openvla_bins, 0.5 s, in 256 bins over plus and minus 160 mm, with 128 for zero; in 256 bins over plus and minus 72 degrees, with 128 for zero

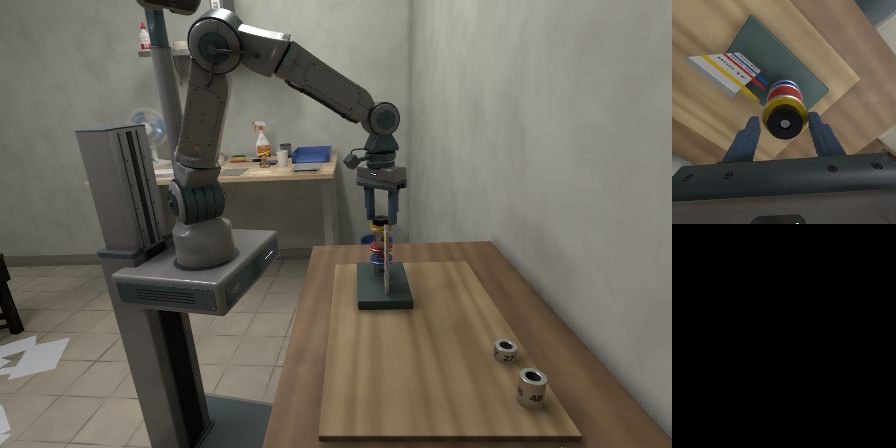R 107 -17 896, 5 95 32, -69 -20 69, 55. Camera 1328, -5 -94 -33

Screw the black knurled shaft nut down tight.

111 85 115 128 128 128 142
